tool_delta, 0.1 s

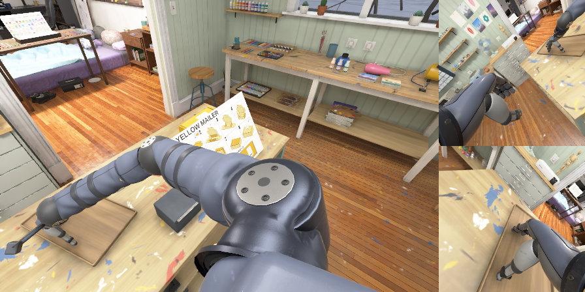R -519 663 319, 0 100 -1, -91 0 42, 96, tips 15 -12 123, 21 101 126, 4 106 125, -13 107 122, -28 105 102. L -480 399 -175, -14 98 15, 67 21 -72, 40, tips 15 -19 124, 21 -74 125, 4 -75 125, -12 -75 122, -27 -77 109. Base. Head -68 41. Camera 683, 0 66 75, 100 0 0

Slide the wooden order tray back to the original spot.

R523499502500500500499t500500500i500504498m500500500r501499500l500500500 L500500500500500500501t500500500l500500500
